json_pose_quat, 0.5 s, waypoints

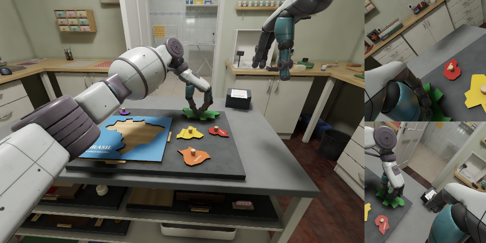R 725 -261 278, 0 0 -100, 100 0 0, 119, tips 21 -14 152, 30 130 154, 6 130 155. L 910 -97 67, 1 0 -100, 15 99 0, 1, tips 23 -49 152, 30 -68 152, 5 -73 151. Camera 269 -4 373, 87 -4 -49, -4 -100 0
{"right": {"position": [0.725, -0.261, 0.278], "rotation": [0.000, -0.707, -0.707, 0.000], "gripper": 0.119, "thumb": [0.021, -0.014, 0.152], "index": [0.030, 0.130, 0.154], "middle": [0.006, 0.130, 0.155]}, "left": {"position": [0.910, -0.097, 0.067], "rotation": [0.003, 0.078, 0.997, 0.001], "gripper": 0.001, "thumb": [0.023, -0.049, 0.152], "index": [0.030, -0.068, 0.152], "middle": [0.005, -0.073, 0.151]}}

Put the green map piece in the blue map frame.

{"right": {"position": [0.724, -0.261, 0.279]}, "left": {"position": [0.899, -0.045, 0.101], "rotation": [0.002, -0.225, 0.974, 0.000], "gripper": 0.000, "thumb": [0.023, -0.061, 0.148], "index": [0.029, -0.062, 0.150], "middle": [0.006, -0.068, 0.149]}}
